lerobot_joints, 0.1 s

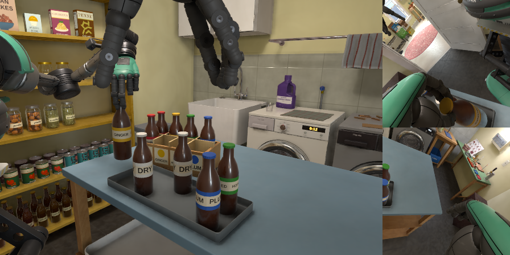R joints 122 83 -81 124 -91 91 -139, 399 -300 356, 0 0 -100, 100 0 0, 96, tips 15 -12 123, 21 106 124, 4 106 125, -13 107 122, -28 104 102. L joints 52 66 -26 120 115 -93 -43, 349 201 251, 1 0 -100, 10 100 0, 17, tips 15 -30 124, 24 -63 125, 6 -61 125, -10 -42 57, -22 -41 51. Torso joints 304. Base. Camera 359 -559 368, 25 94 -25, 97 -25 1
{"right_j1.pos": 121.7, "right_j2.pos": 83.3, "right_j3.pos": -81.1, "right_j4.pos": 124.4, "right_j5.pos": -91.0, "right_j6.pos": 90.5, "right_j7.pos": -138.9, "right_grip.pos": 100, "right_thumb_x.pos": 15.0, "right_thumb_y.pos": -12.0, "right_thumb_z.pos": 123.1, "right_index_x.pos": 21.1, "right_index_y.pos": 105.6, "right_index_z.pos": 124.2, "right_middle_x.pos": 4.0, "right_middle_y.pos": 106.3, "right_middle_z.pos": 125.3, "right_ring_x.pos": -12.5, "right_ring_y.pos": 106.7, "right_ring_z.pos": 121.6, "right_little_x.pos": -28.1, "right_little_y.pos": 104.4, "right_little_z.pos": 102.2, "left_j1.pos": 52.3, "left_j2.pos": 65.7, "left_j3.pos": -26.1, "left_j4.pos": 119.6, "left_j5.pos": 115.5, "left_j6.pos": -93.3, "left_j7.pos": -43.4, "left_grip.pos": 18, "left_thumb_x.pos": 15.0, "left_thumb_y.pos": -30.0, "left_thumb_z.pos": 123.7, "left_index_x.pos": 23.9, "left_index_y.pos": -63.3, "left_index_z.pos": 125.1, "left_middle_x.pos": 6.1, "left_middle_y.pos": -61.4, "left_middle_z.pos": 124.8, "left_ring_x.pos": -9.8, "left_ring_y.pos": -41.7, "left_ring_z.pos": 56.6, "left_little_x.pos": -21.7, "left_little_y.pos": -41.4, "left_little_z.pos": 51.4, "t1.pos": 303.5, "forward.pos": 0.0, "left.pos": 0.0, "turn_left.pos": 0.0}

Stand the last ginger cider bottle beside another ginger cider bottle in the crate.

{"right_j1.pos": 121.7, "right_j2.pos": 83.3, "right_j3.pos": -81.1, "right_j4.pos": 124.4, "right_j5.pos": -91.0, "right_j6.pos": 90.5, "right_j7.pos": -138.9, "right_grip.pos": 100, "right_thumb_x.pos": 14.9, "right_thumb_y.pos": -12.0, "right_thumb_z.pos": 123.1, "right_index_x.pos": 21.1, "right_index_y.pos": 105.6, "right_index_z.pos": 124.2, "right_middle_x.pos": 3.9, "right_middle_y.pos": 106.3, "right_middle_z.pos": 125.3, "right_ring_x.pos": -12.6, "right_ring_y.pos": 106.7, "right_ring_z.pos": 121.6, "right_little_x.pos": -28.2, "right_little_y.pos": 104.3, "right_little_z.pos": 102.2, "left_j1.pos": 62.2, "left_j2.pos": 60.9, "left_j3.pos": -26.7, "left_j4.pos": 111.2, "left_j5.pos": 115.7, "left_j6.pos": -100.7, "left_j7.pos": -39.4, "left_grip.pos": 2, "left_thumb_x.pos": 16.7, "left_thumb_y.pos": -46.4, "left_thumb_z.pos": 118.7, "left_index_x.pos": 21.8, "left_index_y.pos": -52.3, "left_index_z.pos": 122.1, "left_middle_x.pos": 6.1, "left_middle_y.pos": -53.4, "left_middle_z.pos": 121.8, "left_ring_x.pos": -9.9, "left_ring_y.pos": -42.5, "left_ring_z.pos": 56.0, "left_little_x.pos": -21.4, "left_little_y.pos": -41.5, "left_little_z.pos": 51.9, "t1.pos": 303.6, "forward.pos": 0.1, "left.pos": 0.1, "turn_left.pos": 0.0}
